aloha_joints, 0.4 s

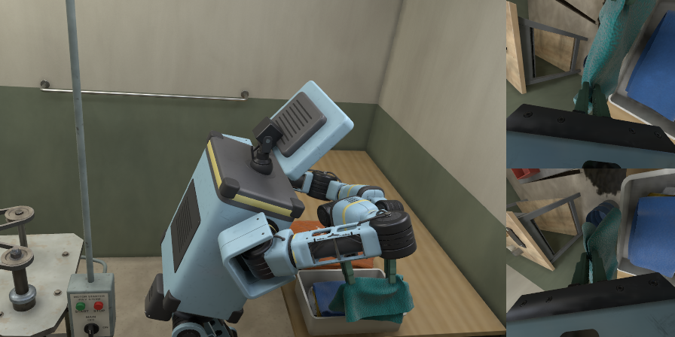R joints 140 26 -115 136 95 -98 98, 344 -202 1046, 25 -52 -82, -2 84 -54, 8. L joints 98 -8 -70 71 81 -75 73, 474 -211 1048, -1 -54 -84, 1 84 -55, 9. Torso joints 461. Base. Camera -261 -1187 1981, 23 85 -47, 97 -20 11
[1.713, -0.131, -1.216, 1.241, 1.414, -1.304, 1.275, 0.08, 2.440, 0.453, -2.000, 2.379, 1.652, -1.717, 1.704, 0.07, 0.461, 0.000, 0.000, 0.000]

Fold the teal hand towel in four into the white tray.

[1.693, -0.154, -1.211, 1.218, 1.401, -1.256, 1.258, 0.05, 2.442, 0.464, -2.036, 2.393, 1.631, -1.739, 1.695, 0.04, 0.461, 0.000, 0.000, 0.000]
